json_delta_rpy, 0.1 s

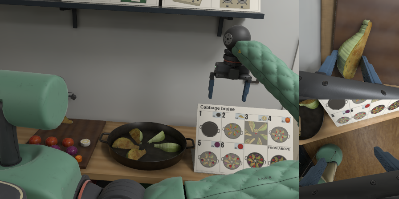R 529 -546 380, 0 0 -100, 0 -100 0, 110. L 925 269 30, 0 0 -100, -100 1 0, 52. Camera -409 -330 705, 93 6 -36, 9 -99 5

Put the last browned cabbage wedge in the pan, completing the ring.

{"right": {"position": {"x": 0.6, "y": 0.1, "z": -0.2}}, "left": {"position": {"x": -0.3, "y": -0.9, "z": 10.8}, "grip": 0.40}}
